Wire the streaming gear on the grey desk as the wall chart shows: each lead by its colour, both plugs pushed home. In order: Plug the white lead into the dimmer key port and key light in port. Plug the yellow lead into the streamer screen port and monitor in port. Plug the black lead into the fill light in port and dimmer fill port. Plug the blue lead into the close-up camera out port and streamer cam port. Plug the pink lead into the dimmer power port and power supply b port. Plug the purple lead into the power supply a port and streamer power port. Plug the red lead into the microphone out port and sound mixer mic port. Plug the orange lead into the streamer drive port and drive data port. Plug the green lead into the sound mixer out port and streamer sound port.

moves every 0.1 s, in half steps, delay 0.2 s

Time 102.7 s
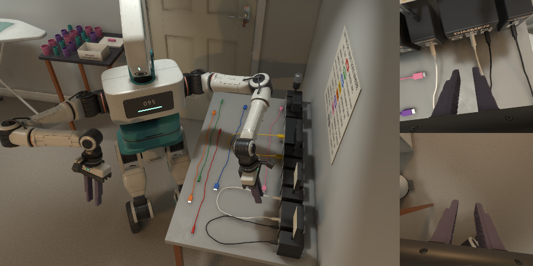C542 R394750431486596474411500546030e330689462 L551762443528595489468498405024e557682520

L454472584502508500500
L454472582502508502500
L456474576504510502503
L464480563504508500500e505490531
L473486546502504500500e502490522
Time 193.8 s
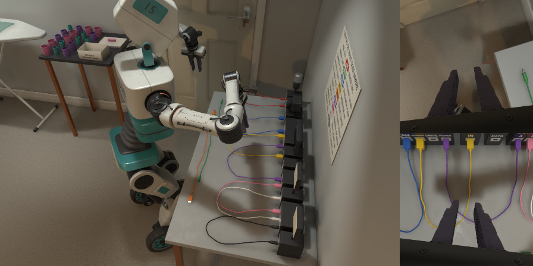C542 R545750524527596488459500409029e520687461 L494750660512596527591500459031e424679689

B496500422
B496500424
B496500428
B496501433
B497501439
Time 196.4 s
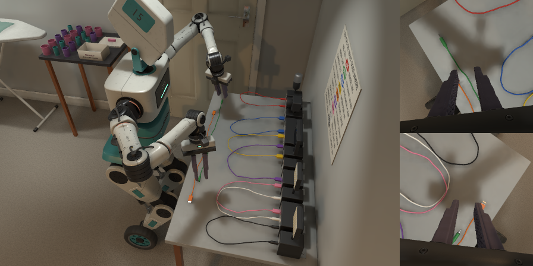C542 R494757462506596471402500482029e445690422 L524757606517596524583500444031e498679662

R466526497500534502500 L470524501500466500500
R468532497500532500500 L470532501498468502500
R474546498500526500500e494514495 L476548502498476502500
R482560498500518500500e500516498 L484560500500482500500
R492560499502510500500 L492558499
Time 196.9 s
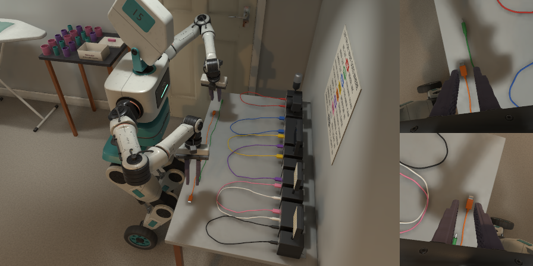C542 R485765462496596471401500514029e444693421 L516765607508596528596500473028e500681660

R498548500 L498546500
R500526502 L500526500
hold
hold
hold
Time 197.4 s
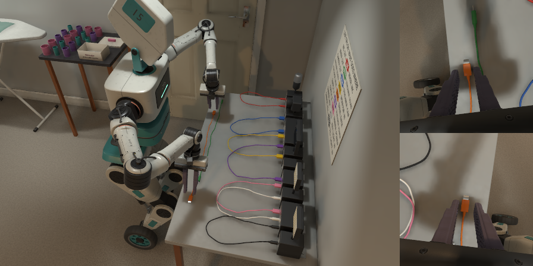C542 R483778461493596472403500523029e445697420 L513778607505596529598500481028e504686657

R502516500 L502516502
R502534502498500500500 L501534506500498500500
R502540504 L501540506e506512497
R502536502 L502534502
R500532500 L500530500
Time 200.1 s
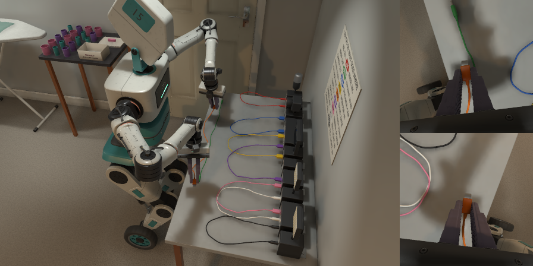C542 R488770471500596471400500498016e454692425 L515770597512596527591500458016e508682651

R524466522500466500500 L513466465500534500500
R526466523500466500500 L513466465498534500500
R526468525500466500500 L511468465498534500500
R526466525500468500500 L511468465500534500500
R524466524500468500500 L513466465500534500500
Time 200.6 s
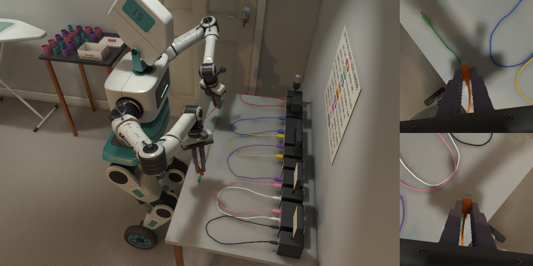C542 R495760477510596472406500465016e458688428 L518760587520596521572500431016e508677646

R524468522500466500500 L513466465500534500500
R526466523500466500500 L511468465500534500500e497482488
R524466524500466500500 L511468465500534500500e497482490
R524468524500466500500 L513466465500534500500
R526468525500466500500 L513466465498534500500
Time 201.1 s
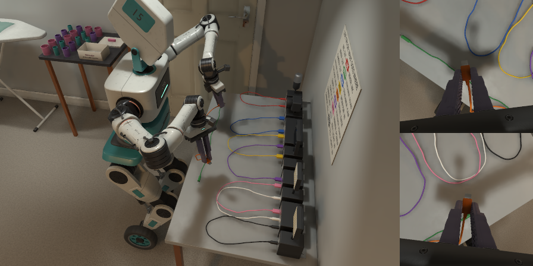C542 R502751484518595477422500437016e460684430 L522751577526596513546500411016e508673642

R524468522500468500500 L511468465498534500500
R522468522500470500500e501482506 L511470467500532500500
R518476518500476500500 L509476473500526500500
R513484511500482500500 L506482482500518500500
R507492507 L505490490
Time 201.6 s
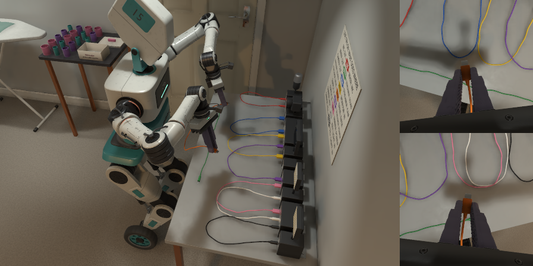C542 R509742490525596484446500416016e462680433 L525742568529596504515500401016e508671640

L502498496500502498500
hold
hold
hold
R500500500500498500500
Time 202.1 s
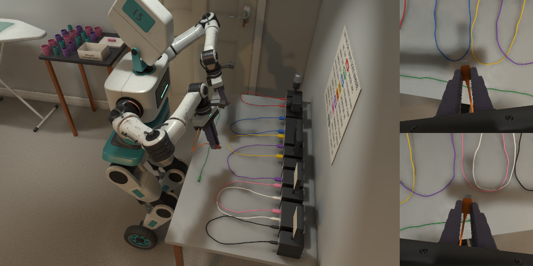C542 R511740492526596486453499412016e462679433 L526740565530595502506500400016e509670639

B503500500
B508500500
B508500500
L502500500500500502500
hold
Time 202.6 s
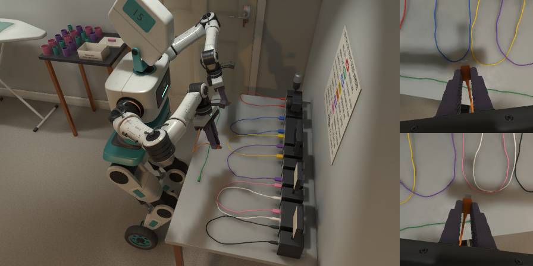C542 R512740492526595486453500412016e464679433 L527739565530595502506500400016e510670639

R496498500
hold
hold
hold
R510504501500498500500 L521512492500504500500
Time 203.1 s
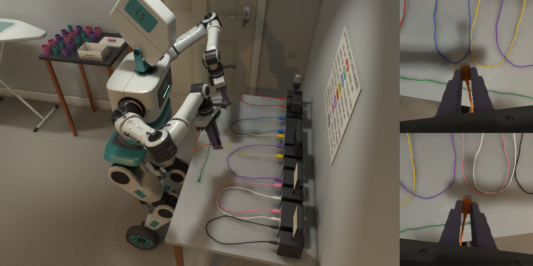C542 R513740491526596486453500412016e464679433 L528739565529596502506500400016e511670639

R522510500500496500500 L544528482500506500500
R532516501500494500500 L559540476500508500500
R538518502500494500500 L567542470500512498500
R544520502500492500500 L573544469500512498500
R548522503500490498500 L575546471498512498500
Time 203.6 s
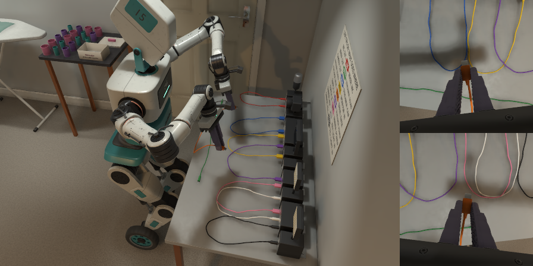C542 R517742491526596486456499410016e466680433 L536745561529596501502500400016e514674636

R550524501500490498500 L573546471498512498500
R550522503500490498500 L573544469498512498500e515524467
R550522503500492500500 L573544469500512500500
R550522501500492500500 L573544469500512498500
R550524501502490498500 L573546469498512498500
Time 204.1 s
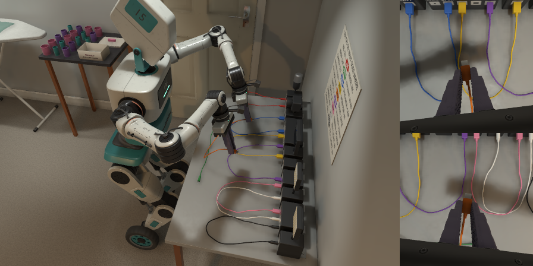C542 R530748492527596489464499407016e471685436 L556757553529596498491500400016e519683627

R550524503502490498500 L573544469498512498500
R548522503500490498500 L569544471498512498500
R548520503500492498500 L565544474500510498500
R542518502500494500500 L554540481
R534516499500494500500 L542536486498502498500
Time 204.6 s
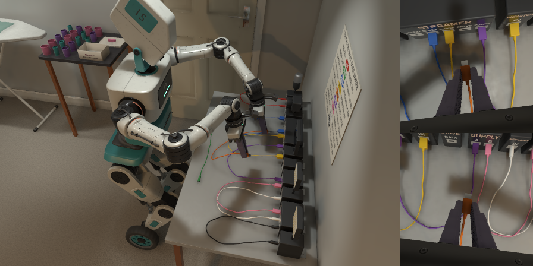C542 R544754492528596492472500404016e477689440 L576770545528596495480500402016e523693614

R526512501500494498500 L533530489498502498500
R520508502 L525526492
L515514495
hold
hold
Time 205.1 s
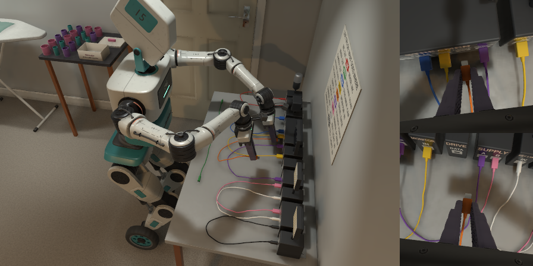C542 R553758493529596493477500403016e481692444 L587780541528596493477500403016e523701604

hold
L508500499
L516500498
L517500496
L514500497
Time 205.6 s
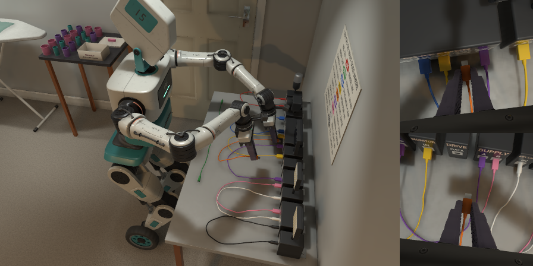C542 R553758493529596493477500403016e481692444 L588780541528596493477500403016e523702603

L514500497500498498500
L515500495
L518500496500500498500
L525500494499500494500
L531500495
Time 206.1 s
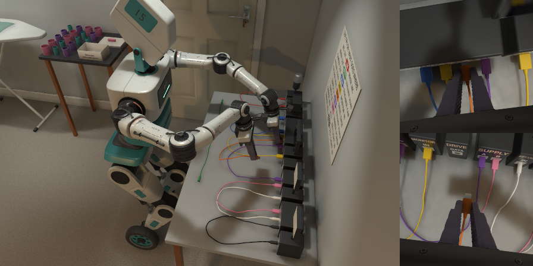C542 R553758493529596493477500403016e481692444 L592780540528596494478500402016e522703598

L533500495497500492500
L531500495
R504504498 L529500495497500492500
L520500498497500494500
R504504498 L510500499499500494500
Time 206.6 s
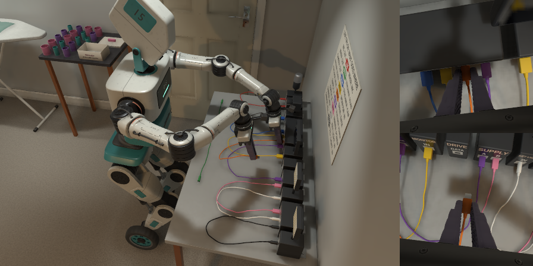C542 R552758493529595493477500403016e481692444 L593780540528596494478501403016e522705595

L504500500498500496500
L500500500
hold
L500500500500500500500
hold
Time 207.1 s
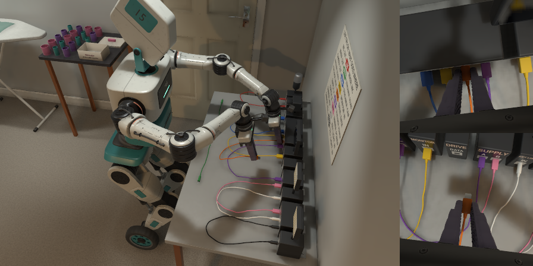C542 R553759492529596493477500403016e481692444 L593780540529595494477500403016e522704597

hold
L500500500500500500510
L500500500500500500507
hold
hold
hold
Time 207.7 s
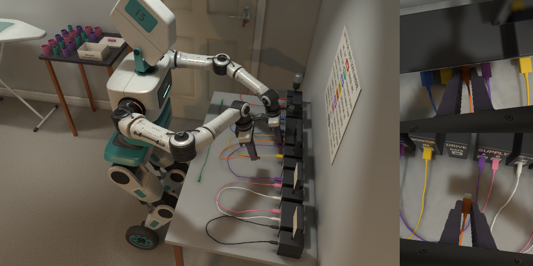C542 R553759493529596493477500403016e481692444 L593780540529595494477500403016e522704597

hold
R510508503e507498509 L498486502
R527522509e518504522 L492460503
R545534516500498500500 L478444518500494500500
R556546520 L460444540500486502500
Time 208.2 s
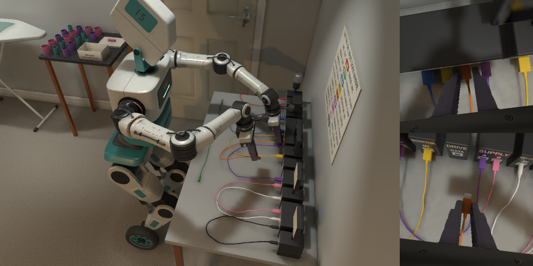C542 R555760493529596493477500403016e481691445 L593778540529595494477501403023e522703598

R560550520 L446454561500478502503
R559550516 L435466574500474502500
R551544509 L430474580500472502500
R544540502 L430476582500470502500
R534534497 L430476582502470502500e477466576
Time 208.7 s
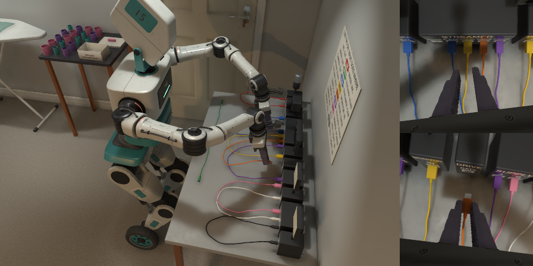C542 R570773497528596494477500403016e490698457 L580765554530595498494500400023e522691617

R527530495 L430476584502470502500
R518520496 L428476583500470502500
R508508499 L428478583500470504500
L430478582502468504503
L430476582502468502500
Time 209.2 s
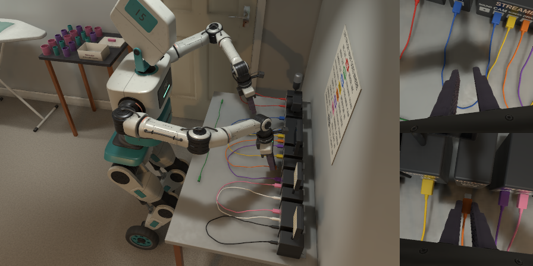C542 R577780497528596494478500403016e494704464 L561758577530595506522499402026e515684640

L430476582502470502500
R500500500 L430476582502472502500e450494563
L439480570502474502500e452496556
L452484556502478502500e464502539
L470490535502486502500e478504524
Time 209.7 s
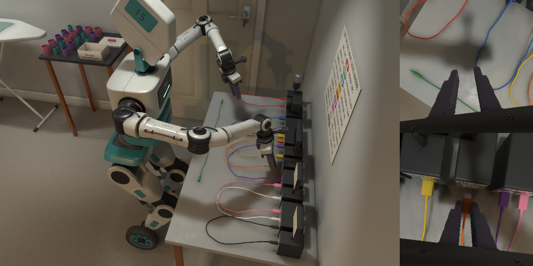C542 R578780497529596494478500403016e494704464 L542751599527595514548499412029e503682660

L489496515e491500509
hold
hold
hold
R506500499
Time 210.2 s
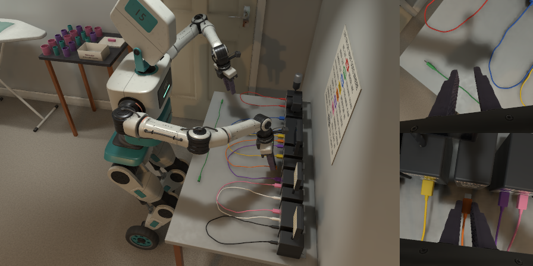C542 R578780497529596494478500403016e494704464 L537750605525595516555500416029e497682666

R513500495500500502500
R515500495
R514500497
R512500497 L498500500
R515502495
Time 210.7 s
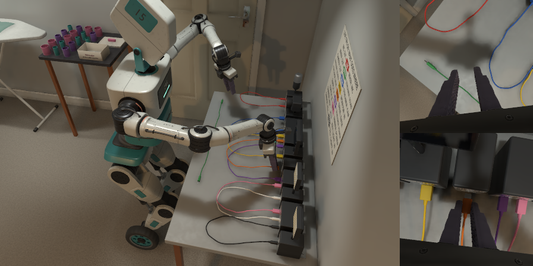C542 R580780496528596494478500403016e495705467 L537750605525595517555500417029e497682666

R518500496498500496500 L500500500
R523500494499500494500
R529500493499500492500
R533500491499500492500
R529500493
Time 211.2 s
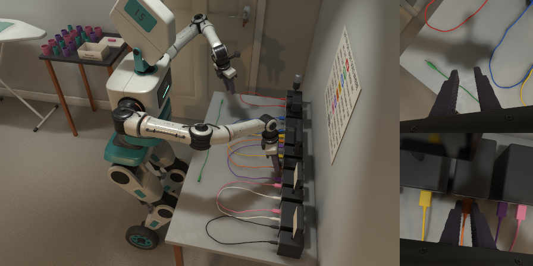C542 R583780495528596493478500403016e496706470 L536750605525595517555500416029e497682666

R527500493
R517500494499500492500
R506500497499500494500
R502500498500500496500
R498500500
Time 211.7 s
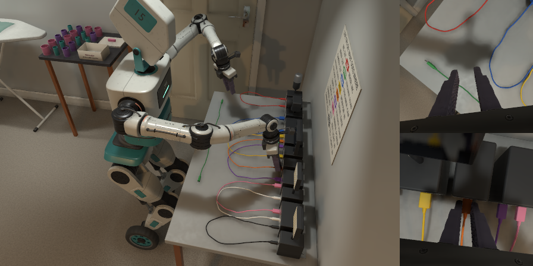C542 R583780495528596493477499403016e496706472 L536750605525595517555500417029e497682666

R498500500500500500500
hold
hold
R498500500500500500510
R498500500500500500507
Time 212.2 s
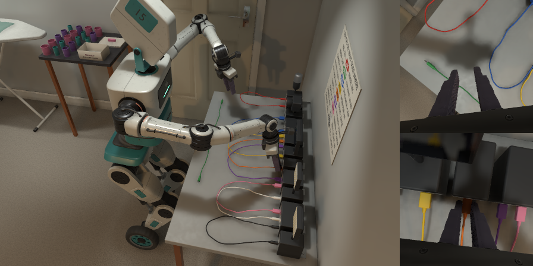C542 R583781495528596493477500403016e496706470 L537750605525595517555500417029e498682666

hold
hold
R498494500 L500502502500498500500
R496472502 L497506512500492500500
R488450503500502500503 L492512523500484500500
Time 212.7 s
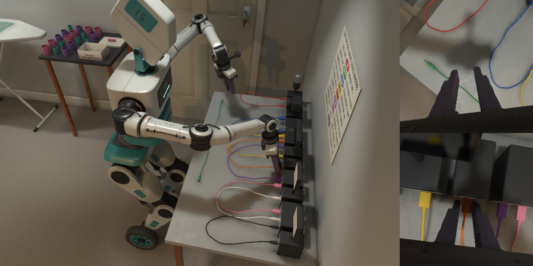C542 R583780495529596493477500403023e496706470 L536750605525595517555500417029e497682666

R466436501500512502500 L487518533498474500500
R446436499500522502506 L484522541500470500497
R432446495500528500500 L484522545500468502500
R422458493500534500500 L486522543500466500500
R422472493502536502500 L486524543500466500500
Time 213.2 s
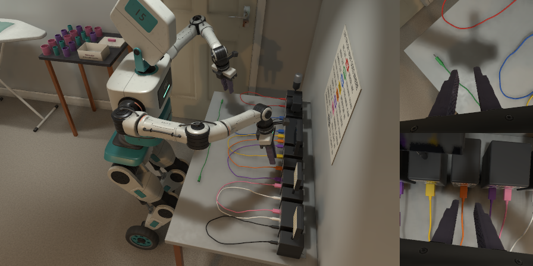C542 R574766496528596490467499406029e493697463 L533754613521596521571500430029e495685669

R426484493502538502500 L484524545500468500500
R428496493500538502500 L484524545500468500500
R428504493500536502500 L484524543502466500497
R429506491500536502500 L484528543502466500500
R431506491500538502497 L486534541500470500500
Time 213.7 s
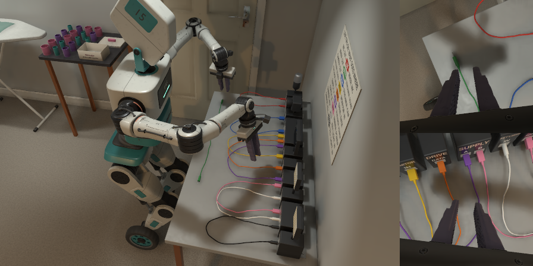C542 R553761494523595481437500422029e487691453 L529761625513596526590500456023e488691675

R430506493500538502500 L489546533500478500500
R430506493500536502500 L492558521500486500500
R430506493500536502500e489492487 L497556508500492500500e502506498
R430506493500536502500 L500544502
R432506493500536502500 L500524500
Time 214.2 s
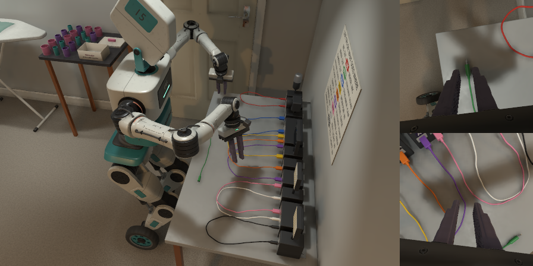C542 R534762492515596475414500449026e483690447 L526773634506596528597500477023e484696679

R430504493500538502500
R430504493500536500500
R433506491500536500497
R432506493500536502500
R430506493500536502500
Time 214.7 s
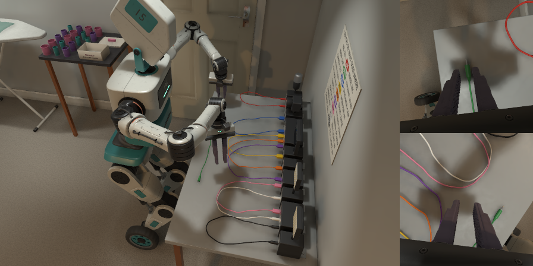C542 R515763490506596471402501481026e479689443 L526778634507596528597500477023e485696678

R432506493500536502500
R434512494500536502500e485500485
R444532495500530500500
R460550496500522500500
R478556498
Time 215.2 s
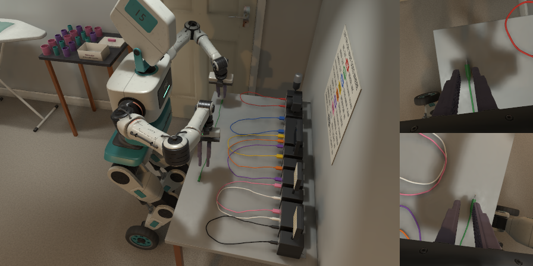C542 R497766488496596471401500515023e475690438 L526778634507596528597500477023e485696678

R492548499500504502500
R498528500
R500510500
hold
hold
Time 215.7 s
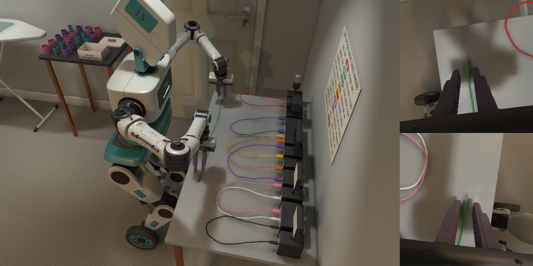C542 R492778488493595471403499523023e475697438 L526778634507596528597500477023e485697678

R502516504 L502518502500504500500
R503534508502498498500 L504536502500508500500
R501540506 L504540502
R500536502 L502536500500504500500
R500532502 L500532500500502500500
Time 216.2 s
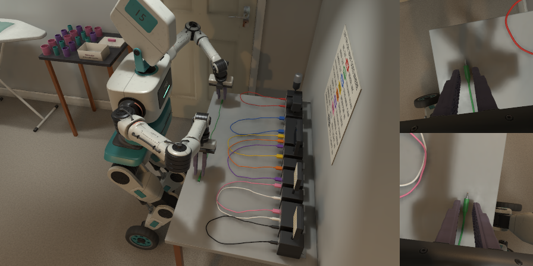C542 R493782489493596472402500522023e476699438 L527783634507596528597500474023e485698678

R500528500 L500526500
R500516500 L500516500
hold
hold
R502502500500500500477 L500504500500500500477
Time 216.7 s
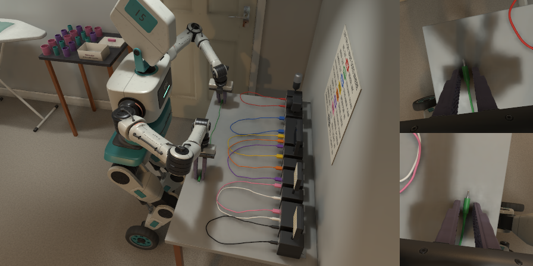C542 R492789489494596472402500522023e477703439 L527789635508596528596500473023e487699677

hold
hold
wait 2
L500504502
hold
hold
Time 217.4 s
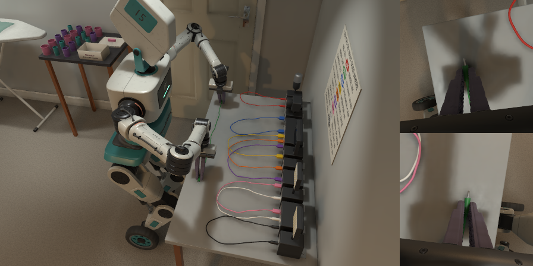C542 R493789489493596472402500522009e477703439 L527789634508596528596500473010e487699677

R501486506 L499478492500502500500
R503470510500496500500 L498450484500504500500
R503458514 L502432478500510500500e502476496
R504456517500496500500 L508428477500518502500
R512454517500494500500 L524434478500526502500
R518454520500492500500 L536442479500532500500
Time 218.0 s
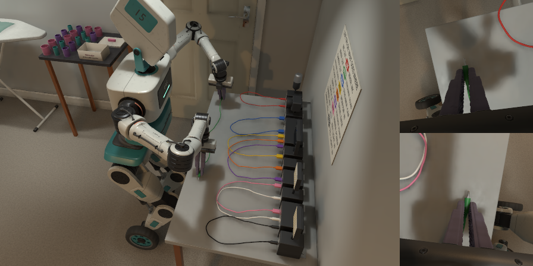C542 R493782492494596472402500520009e478700440 L527778631510596527594500467010e487697677

R528452525500490500500 L540446482500536500500
R536454528500486500500 L542448484502536500500
R541456530500484500500 L542448482500536500500
R543456530500484500500e519470534 L542448482500536500500
R545456532500484500500 L542448484500536498500e505478490
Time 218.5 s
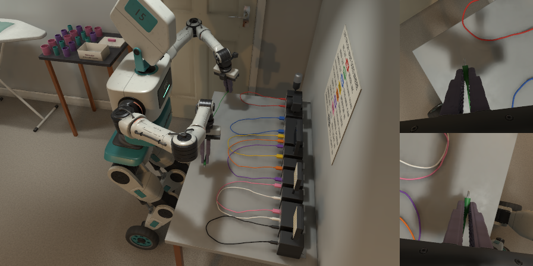C542 R500769498497596471400500510009e482694445 L537762625517596523579501439010e489691675

R545456530500482500500 L542450482500538500500
R545456528500482498500 L544456482500536500500
R545458530500484498500 L548464483502536500500
R545458532500484500500e510460539 L550478481504536500500
R549458531500482500500e508456541 L554492481506534503500
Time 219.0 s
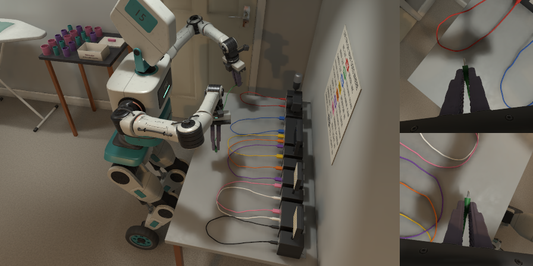C542 R513757507502596471400500493009e487687454 L549748620524596516553501415010e491686673

R551464531500482498500e510474539 L558506481508534503500
R553472531500482498500e512486539 L560520480510534501500
R559478532500480498500 L564534478512532501500
R561486532500478498500 L566544480512530501500
R563498530500478498500 L568552480514530501500
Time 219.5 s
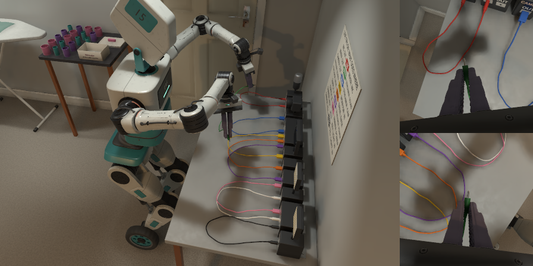C542 R527747515507596472403500477009e490679465 L565749615526595515523509403010e499683665

R564508528500480498500 L568554480516530500500
R564516524500480498500 L568556478514530497500
R562524522500480498500 L568556478514530497500
R560530522500480498500 L566556480514528497500
R558534520500482498500 L564556482513526495500e529524449
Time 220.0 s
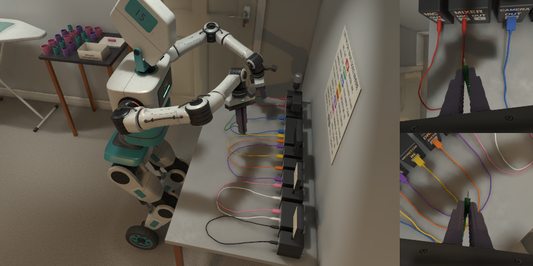C542 R545748523512596474409500458009e494681477 L583764609529593520494522403010e511687650

R553532517500484498500 L556550485508518497500
R547528515500486498500 L545544488504510496500
R535522511500490500500 L535538491
R525514508500492498500 L527530495
R514508503 L514516497
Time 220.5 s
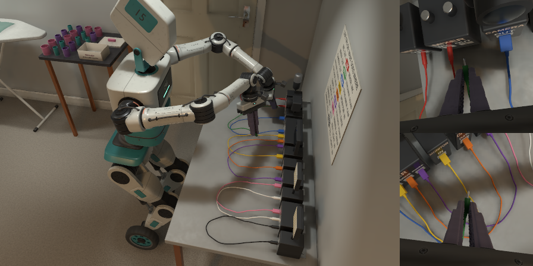C542 R559757528516596476417500445009e498688487 L598778604535591522478531407010e519695636

hold
hold
hold
L505500494
L511498491500500502500
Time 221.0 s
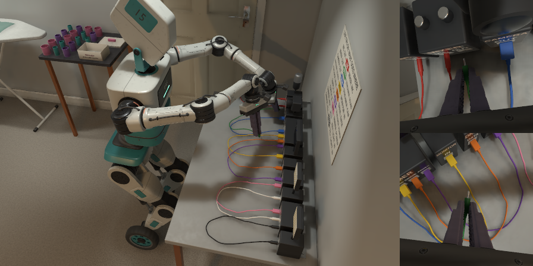C542 R561758528518596476418501442009e498690490 L601781604535591522479531407010e520698633

L513498491
L513500495
L514500497
L514498497
L515500495
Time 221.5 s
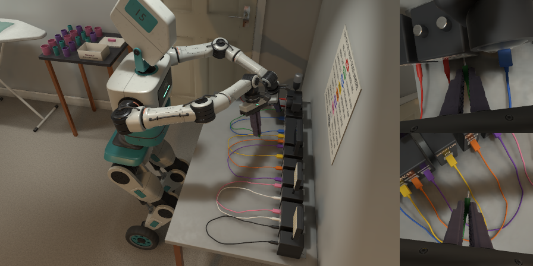C542 R561758528518596476418501442009e498689490 L604781602534591522478531407010e521699629

L517502496500500498500
L520502496500500496500
L520502496500502496500
L527502495499502494500
L533502493
